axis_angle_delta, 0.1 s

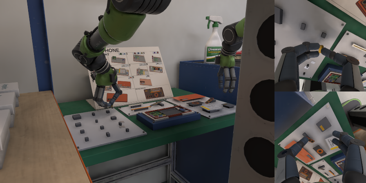R 298 -291 87, 0 0 -100, -87 50 0, 65, tips 0 -42 146, 12 40 147, -12 40 147. L 439 184 37, 2 -6 -100, 32 -95 7, 3, tips 0 10 129, 12 -9 130, -12 -9 130. Base. Camera -282 428 271, 87 -44 -23, -46 -89 -2

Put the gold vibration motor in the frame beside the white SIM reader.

right position: 0.0 0.0 0.0; gripper: 6.5; thumb: 0.0 0.0 0.0; index: 0.0 0.0 0.0; middle: 0.0 0.0 0.0
left position: -2.3 -5.0 1.5; rotation: -0.03 -0.17 -0.98 2.5; gripper: 0.1; thumb: 0.0 -0.2 -0.1; index: 0.0 0.1 0.0; middle: 0.0 0.2 -0.1
base: 0.0 0.0 0.0
